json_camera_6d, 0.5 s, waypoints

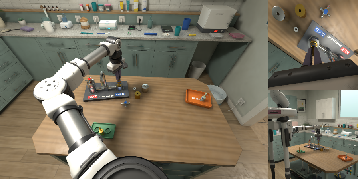R -102 -79 758, 1 69 73, -58 60 -56, 7. Base. Head -4 46. Camera 1462, 0 -70 -72
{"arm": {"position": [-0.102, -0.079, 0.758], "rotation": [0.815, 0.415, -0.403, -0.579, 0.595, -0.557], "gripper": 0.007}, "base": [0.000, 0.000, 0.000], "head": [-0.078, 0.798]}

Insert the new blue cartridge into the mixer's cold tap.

{"arm": {"position": [-0.102, -0.058, 0.779], "rotation": [0.816, 0.415, -0.403, -0.579, 0.595, -0.558], "gripper": 0.000}, "base": [0.000, 0.000, 0.000], "head": [-0.078, 0.798]}
